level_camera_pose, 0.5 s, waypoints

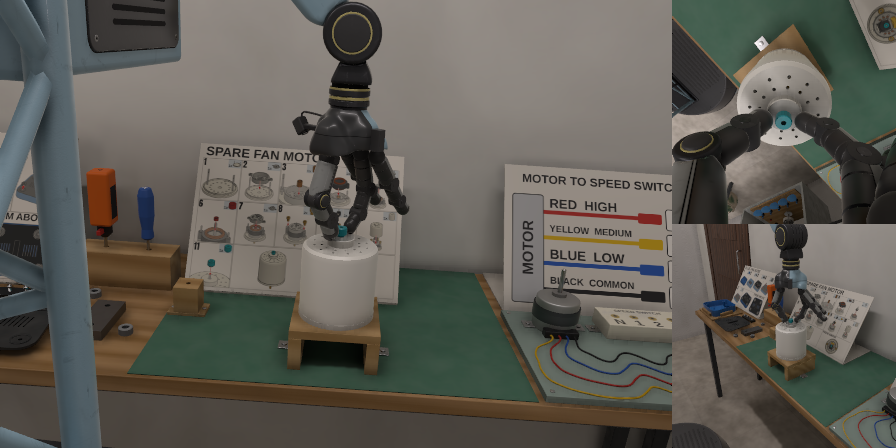R 26 280 851, 1 100 -1, 66 0 75, 22, tips 0 -24 176, 30 123 159, 0 22 178, -30 120 161. Base. Camera 1285, 2 32 95, 100 -6 0
R507570463501600499566500575022t500500500i500500500m500500500r500500500 B500500500

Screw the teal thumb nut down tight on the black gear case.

R507570463500600499510501599022i500502498r500502498
